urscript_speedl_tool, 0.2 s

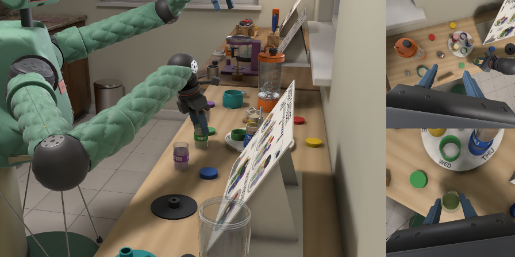R 25 512 1320, 27 95 15, 47 0 -88, 43. L 103 170 1555, 31 91 -27, -66 0 -75, 61. Camera 575, 0 36 93, 100 0 0

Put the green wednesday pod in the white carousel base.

speedl(in_tool([0.000, 0.000, 0.004, 0.00, 0.00, 0.00]), a=5) # right
rq_move(178) # right
speedl(in_tool([0.000, 0.000, 0.000, 0.00, 0.00, 0.00]), a=5) # left
rq_move(114) # left
